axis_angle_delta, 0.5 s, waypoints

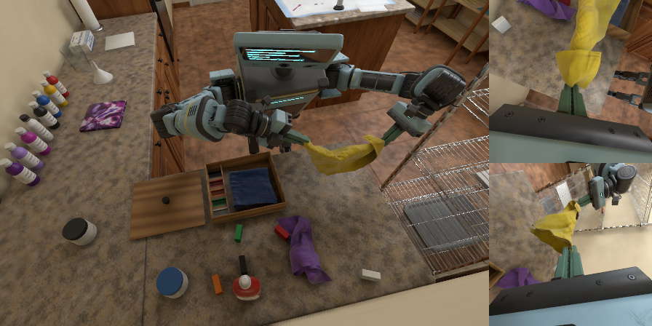R 524 -60 1235, 23 87 -44, 12 42 90, 2. L 525 229 1149, 9 -47 -88, -98 -18 0, 2. Base. Camera 932 -287 1763, -57 7 -82, 19 98 -5

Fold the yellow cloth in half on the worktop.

right position: -0.5 3.8 4.6; rotation: -0.89 0.22 -0.40 4.1; gripper: 0.0
left position: -0.1 -1.6 -4.1; rotation: -0.97 -0.17 -0.19 6.0; gripper: 0.0
